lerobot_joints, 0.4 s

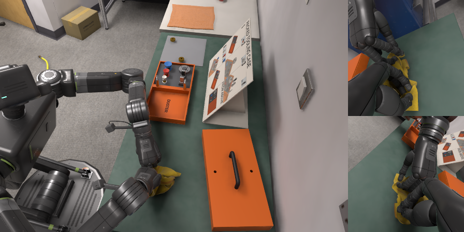R joints 103 37 -58 87 105 -87 -35, 575 -121 49, 0 0 -100, 8 100 0, 0, tips 13 48 123, 24 47 125, 6 61 124, -10 43 56, -22 42 51. L joints 101 24 -65 99 78 -75 10, 555 -26 15, 1 -1 -100, -47 88 -1, 2, tips 16 -42 121, 23 -60 124, 6 -58 123, -10 -41 58, -22 -41 52. Torso joints 83. Base. Camera 728 -467 862, -10 64 -77, 99 16 0
{"right_j1.pos": 102.8, "right_j2.pos": 37.2, "right_j3.pos": -58.2, "right_j4.pos": 86.8, "right_j5.pos": 104.5, "right_j6.pos": -86.9, "right_j7.pos": -34.8, "right_grip.pos": 0, "right_thumb_x.pos": 12.8, "right_thumb_y.pos": 47.5, "right_thumb_z.pos": 123.0, "right_index_x.pos": 23.7, "right_index_y.pos": 47.0, "right_index_z.pos": 124.6, "right_middle_x.pos": 6.1, "right_middle_y.pos": 60.8, "right_middle_z.pos": 124.4, "right_ring_x.pos": -10.0, "right_ring_y.pos": 42.9, "right_ring_z.pos": 56.0, "right_little_x.pos": -21.9, "right_little_y.pos": 41.6, "right_little_z.pos": 50.9, "left_j1.pos": 101.2, "left_j2.pos": 23.6, "left_j3.pos": -65.0, "left_j4.pos": 98.7, "left_j5.pos": 78.4, "left_j6.pos": -75.1, "left_j7.pos": 9.8, "left_grip.pos": 3, "left_thumb_x.pos": 16.5, "left_thumb_y.pos": -42.0, "left_thumb_z.pos": 120.6, "left_index_x.pos": 22.8, "left_index_y.pos": -60.4, "left_index_z.pos": 123.7, "left_middle_x.pos": 6.0, "left_middle_y.pos": -58.4, "left_middle_z.pos": 122.6, "left_ring_x.pos": -9.6, "left_ring_y.pos": -41.1, "left_ring_z.pos": 57.7, "left_little_x.pos": -21.5, "left_little_y.pos": -40.9, "left_little_z.pos": 52.1, "t1.pos": 83.3, "forward.pos": 0.0, "left.pos": 0.0, "turn_left.pos": 0.0}

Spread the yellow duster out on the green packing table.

{"right_j1.pos": 102.8, "right_j2.pos": 37.2, "right_j3.pos": -58.2, "right_j4.pos": 86.8, "right_j5.pos": 104.6, "right_j6.pos": -86.9, "right_j7.pos": -34.7, "right_grip.pos": 0, "right_thumb_x.pos": 16.3, "right_thumb_y.pos": 58.7, "right_thumb_z.pos": 118.3, "right_index_x.pos": 21.6, "right_index_y.pos": 41.0, "right_index_z.pos": 121.8, "right_middle_x.pos": 6.1, "right_middle_y.pos": 57.7, "right_middle_z.pos": 122.7, "right_ring_x.pos": -10.0, "right_ring_y.pos": 42.4, "right_ring_z.pos": 56.1, "right_little_x.pos": -21.4, "right_little_y.pos": 41.3, "right_little_z.pos": 51.0, "left_j1.pos": 101.5, "left_j2.pos": 23.5, "left_j3.pos": -64.9, "left_j4.pos": 98.4, "left_j5.pos": 79.1, "left_j6.pos": -75.7, "left_j7.pos": 8.9, "left_grip.pos": 0, "left_thumb_x.pos": 16.5, "left_thumb_y.pos": -46.4, "left_thumb_z.pos": 120.3, "left_index_x.pos": 22.8, "left_index_y.pos": -55.9, "left_index_z.pos": 123.7, "left_middle_x.pos": 6.0, "left_middle_y.pos": -54.6, "left_middle_z.pos": 122.5, "left_ring_x.pos": -10.3, "left_ring_y.pos": -42.8, "left_ring_z.pos": 55.8, "left_little_x.pos": -21.6, "left_little_y.pos": -42.0, "left_little_z.pos": 50.8, "t1.pos": 83.1, "forward.pos": 0.1, "left.pos": 0.2, "turn_left.pos": 0.0}
